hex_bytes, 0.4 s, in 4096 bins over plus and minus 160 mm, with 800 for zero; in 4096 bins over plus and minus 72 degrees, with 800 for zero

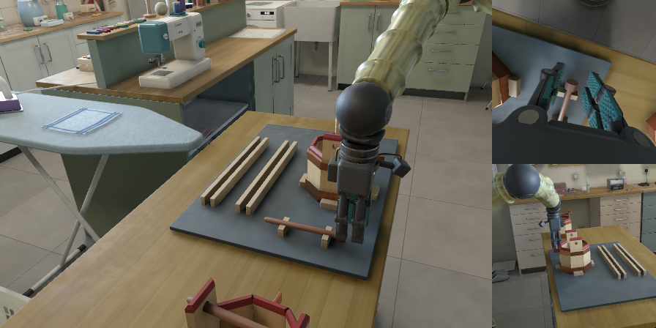R 179 463 592, 1 100 0, -41 1 -91, 42. Camera 532, -2 48 88, 100 5 0

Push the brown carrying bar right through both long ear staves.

81080890B7F48017F4FFF
